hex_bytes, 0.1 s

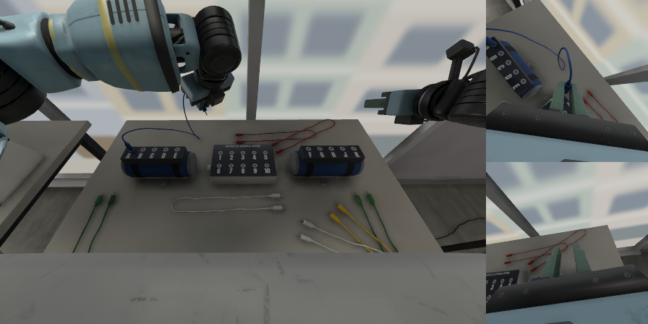R 353 257 379, -6 58 81, 100 0 8, 25. L -114 278 405, -34 84 43, 77 -1 64, 12. Base. Head 0 54. Camera 1304, 0 81 59, 100 0 0

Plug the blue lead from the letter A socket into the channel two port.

800800800800800800C6D7418497AC7318DD8FAFFF800800800800800
